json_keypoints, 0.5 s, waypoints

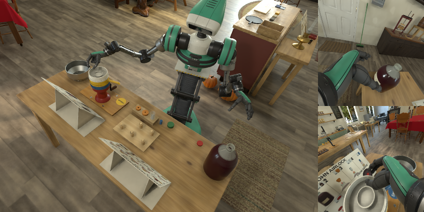R 419 -678 302, 75 -9 -65, -6 -100 7, 25, tips 15 27 124, 23 67 125, 6 67 126, -10 40 66, -22 39 59. L 499 353 341, 79 -14 -59, -17 -99 0, 96, tips 15 12 123, 21 -106 124, 4 -106 125, -13 -107 122, -28 -104 102. Base. Camera 1366 54 1182, -65 -14 -74, -31 95 9
{"right": {"points": [328.5, -667.2, 379.5, 420.4, -655.4, 300.0, 417.7, -700.3, 303.0], "thumb": [14.7, 26.8, 124.5], "index": [23.3, 66.7, 125.2], "middle": [6.2, 67.0, 125.5], "ring": [-9.6, 40.2, 65.8], "little": [-21.6, 39.2, 59.0]}, "left": {"points": [403.5, 369.3, 411.8, 488.8, 295.7, 340.7, 508.4, 410.1, 340.4], "thumb": [15.1, 12.0, 123.1], "index": [21.1, -105.7, 124.2], "middle": [4.0, -106.2, 125.3], "ring": [-12.5, -106.9, 121.5], "little": [-28.1, -104.4, 102.2]}, "base": [0.0, 0.0, 0.000]}

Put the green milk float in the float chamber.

{"right": {"points": [361.4, -531.4, 402.8, 421.8, -483.1, 301.6, 453.4, -560.4, 319.6], "thumb": [14.7, 7.0, 124.5], "index": [23.3, 86.8, 125.2], "middle": [6.2, 86.6, 125.6], "ring": [-9.7, 40.2, 65.1], "little": [-21.3, 39.2, 58.7]}, "left": {"points": [403.3, 369.7, 411.6, 488.7, 295.9, 340.6, 508.2, 410.3, 340.2]}, "base": [0.1, 0.0, 0.000]}
